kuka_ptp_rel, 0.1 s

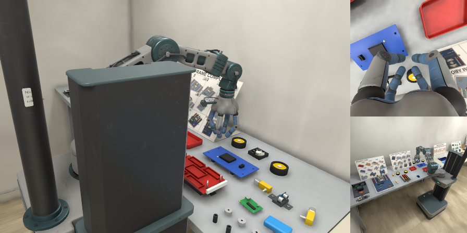R joints 18 87 54 58 0 68 -39, 90 -545 87, 0 0 -100, 41 -91 0, 29, tips 0 -24 157, 24 0 157, 0 24 158, -25 0 157. Torso joints 589. Base. Camera -559 222 558, 72 -57 -39, -60 -80 5

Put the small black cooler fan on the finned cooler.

PTP_REL {A1 3.99, A2 -3.16, A3 1.45, A4 -2.20, A5 0.11, A6 0.75, A7 -8.17}
